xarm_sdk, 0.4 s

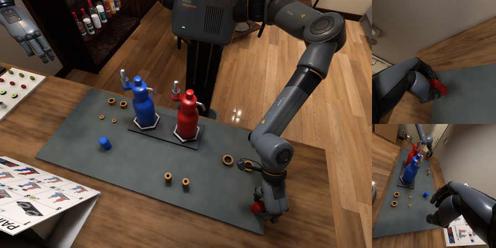R 532 -431 307, 1 0 -100, 51 86 1, 30, tips 17 24 124, 26 70 124, 6 70 125, -13 40 67. L 728 369 68, 0 0 -100, -86 -51 0, 25, tips 17 -26 124, 25 -66 125, 6 -67 125, -13 -40 59. Base. Camera 910 147 704, -54 -13 -83, -28 96 4
right.set_servo_cartesian([532.4, -431.1, 307.1, 179.6, 0.1, 149.6])
right.set_gripper_position(262)
right.move_thumb(16.5, 23.9, 123.6)
right.move_index(25.6, 70.1, 124.3)
right.move_middle(5.6, 69.9, 124.7)
right.move_ring(-13.1, 40.3, 66.7)
left.set_servo_cartesian([728.1, 369.1, 67.9, 180.0, 0.1, -59.2])
left.set_gripper_position(218)
left.move_thumb(16.9, -25.5, 123.7)
left.move_index(25.3, -66.2, 124.7)
left.move_middle(5.6, -67.2, 124.7)
left.move_ring(-13.3, -40.3, 59.4)
base.move(0.0, 0.0, 0.0)

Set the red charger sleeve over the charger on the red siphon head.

right.set_servo_cartesian([532.1, -431.2, 307.2, 179.6, 0.2, 149.5])
right.set_gripper_position(266)
right.move_thumb(16.7, 24.3, 123.6)
right.move_index(25.4, 70.0, 124.3)
right.move_ring(-13.1, 40.2, 66.8)
left.set_servo_cartesian([727.6, 368.9, 88.8, 180.0, 0.1, -59.2])
left.set_gripper_position(87)
left.move_thumb(18.5, -39.7, 120.0)
left.move_index(24.3, -59.4, 122.9)
left.move_middle(5.6, -60.2, 122.1)
left.move_ring(-13.3, -41.7, 57.1)
